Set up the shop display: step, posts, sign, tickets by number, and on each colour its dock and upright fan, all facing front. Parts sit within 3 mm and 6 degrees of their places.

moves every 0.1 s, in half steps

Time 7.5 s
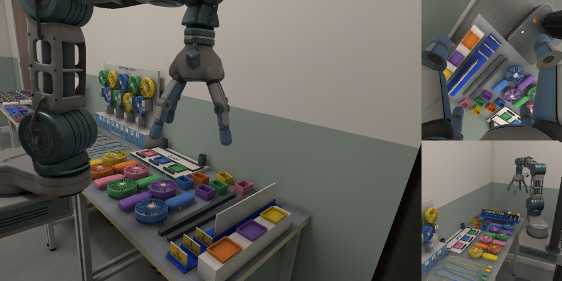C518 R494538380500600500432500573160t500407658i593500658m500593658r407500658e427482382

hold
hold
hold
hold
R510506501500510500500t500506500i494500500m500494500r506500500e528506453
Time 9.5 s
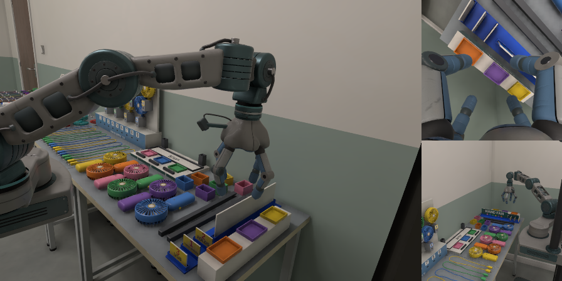C518 R523574387499600501579500561092t500443657i555500657m500555657r445500657e457515367

R544548510498568499500
R544548510498568499500
R539550509500564497500i501500500m500501500r499500500
R535560508500556497500
R528566507498544499500
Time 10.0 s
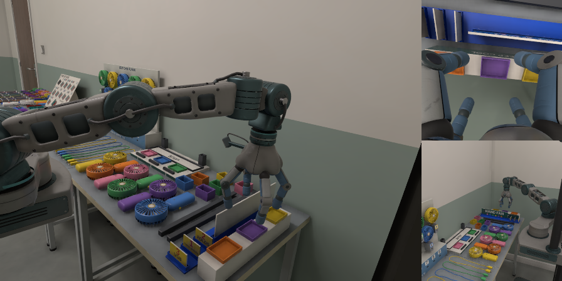C518 R533589390499600500600501508101t500440657i560500657m500560657r440500657e465529372

R517560504500524500500
R507548501
R498526499500500497500
R499508502500500497500
R500500500
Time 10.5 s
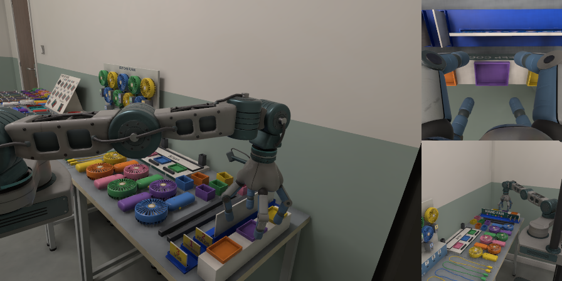C518 R535597390500600500600500501101t500440657i560500657m500560657r440500657e466540372

hold
R500504500
R500524500
R500544500
R500548500
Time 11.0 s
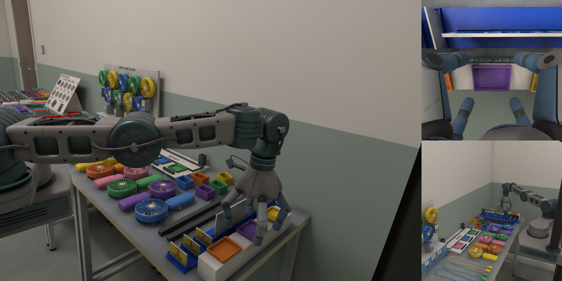C518 R535603390500600500600500501101t500440657i560500657m500560657r440500657e466545372

R500540500
R500534500
R500528500
R500516500
hold
